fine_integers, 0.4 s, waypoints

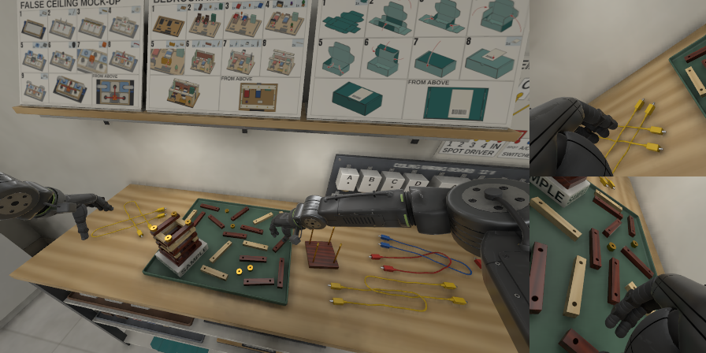R 532 21 62, 0 0 -100, 54 84 0, 21, tips 13 22 104, 20 57 105, 5 56 105, -8 33 56, -18 32 50. L 401 520 203, 0 0 -100, -97 -26 0, 81, tips 13 10 103, 18 -89 104, 3 -90 105, -11 -90 102, -24 -88 86. Base. Head 9 34. Camera 141 15 579, 82 12 -56, 15 -99 0
53249,2054,6227,8918,30085,-15,2149,1272,2238,10418,1978,5666,10546,517,5626,10541,-809,3342,5551,-1785,3236,5000,40147,52041,20319,-24892,19145,-9,8060,1270,1035,10330,1772,-8905,10425,334,-8954,10525,-1053,-9012,10210,-2364,-8789,8573,0,0,0,1496,5966

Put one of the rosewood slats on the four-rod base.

53289,1947,1223,9025,29987,15,2193,1278,2232,10416,1973,5694,10513,516,5621,10543,-810,3348,5534,-1764,3237,4995,40122,52035,20327,-24890,19145,-21,8060,1265,1035,10330,1775,-8905,10425,334,-8954,10525,-1056,-9012,10210,-2366,-8788,8574,-5,-13,-1,1496,5966
